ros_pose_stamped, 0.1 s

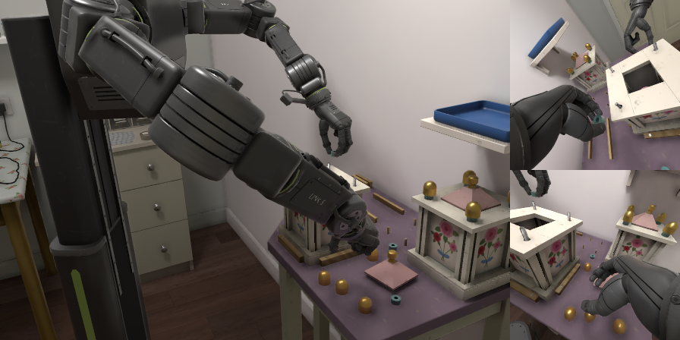R 448 -139 94, -29 40 -87, 87 49 -6, 33, tips 12 17 105, 20 62 105, 5 62 105, -8 34 56, -17 33 50. L 457 139 185, 0 0 -100, -78 63 0, 11, tips 13 -28 104, 20 -51 105, 5 -52 105, -8 -34 48, -18 -34 44. Base. Camera 352 -877 555, -8 92 -37, 100 6 -6
right_pose: {position: {x: 0.4479, y: -0.1388, z: 0.0936}, orientation: {x: -0.496, y: -0.830, z: -0.101, w: 0.233}}
right_gripper: {position: 0.0326}
right_thumb: {thumb_x: 0.0122, thumb_y: 0.0165, thumb_z: 0.1048}
right_index: {index_x: 0.0199, index_y: 0.0618, index_z: 0.1054}
right_middle: {middle_x: 0.0053, middle_y: 0.0616, middle_z: 0.1049}
right_ring: {ring_x: -0.0080, ring_y: 0.0341, ring_z: 0.0558}
right_little: {little_x: -0.0175, little_y: 0.0332, little_z: 0.0501}
left_pose: {position: {x: 0.4568, y: 0.1391, z: 0.1851}, orientation: {x: -0.431, y: 0.902, z: 0.001, w: 0.001}}
left_gripper: {position: 0.0110}
left_thumb: {thumb_x: 0.0129, thumb_y: -0.0280, thumb_z: 0.1039}
left_index: {index_x: 0.0196, index_y: -0.0514, index_z: 0.1046}
left_middle: {middle_x: 0.0050, middle_y: -0.0518, middle_z: 0.1049}
left_ring: {ring_x: -0.0080, ring_y: -0.0343, ring_z: 0.0482}
left_little: {little_x: -0.0178, little_y: -0.0336, little_z: 0.0437}
base: {forward: 0.0000, left: 0.0000, turn_left: 0.000}

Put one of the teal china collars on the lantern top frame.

right_pose: {position: {x: 0.4482, y: -0.1392, z: 0.0938}, orientation: {x: -0.496, y: -0.830, z: -0.102, w: 0.233}}
right_gripper: {position: 0.0329}
right_thumb: {thumb_x: 0.0123, thumb_y: 0.0165, thumb_z: 0.1048}
right_index: {index_x: 0.0197, index_y: 0.0623, index_z: 0.1054}
right_middle: {middle_x: 0.0053, middle_y: 0.0615, middle_z: 0.1049}
right_little: {little_x: -0.0173, little_y: 0.0332, little_z: 0.0502}
left_pose: {position: {x: 0.4369, y: 0.0821, z: 0.2166}, orientation: {x: -0.443, y: 0.897, z: 0.001, w: 0.000}}
left_gripper: {position: 0.0000}
left_thumb: {thumb_x: 0.0136, thumb_y: -0.0374, thumb_z: 0.1011}
left_index: {index_x: 0.0188, index_y: -0.0480, index_z: 0.1038}
left_middle: {middle_x: 0.0049, middle_y: -0.0461, middle_z: 0.1027}
left_ring: {ring_x: -0.0090, ring_y: -0.0353, ring_z: 0.0472}
left_little: {little_x: -0.0178, little_y: -0.0346, little_z: 0.0427}
base: {forward: 0.0001, left: 0.0001, turn_left: 0.000}
